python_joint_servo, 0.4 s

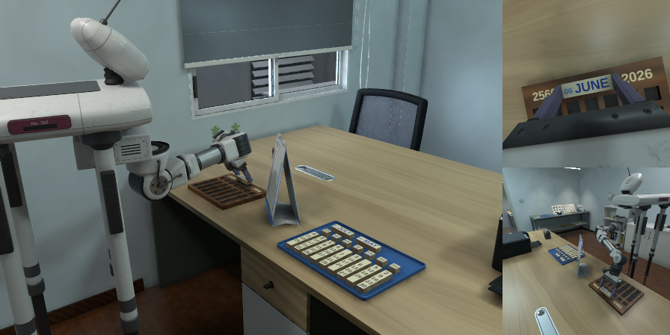R joints -18 96 -106 71 -108 71 81, 724 521 803, 46 12 -88, 25 -97 0, 89. Torso joints 569. Base. Camera 64 -1351 1558, 33 88 -34, 93 -36 -3
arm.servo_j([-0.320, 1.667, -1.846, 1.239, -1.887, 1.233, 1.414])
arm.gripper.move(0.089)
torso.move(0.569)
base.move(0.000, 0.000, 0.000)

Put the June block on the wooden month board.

arm.servo_j([-0.321, 1.649, -1.858, 1.237, -1.902, 1.219, 1.425])
arm.gripper.move(0.083)
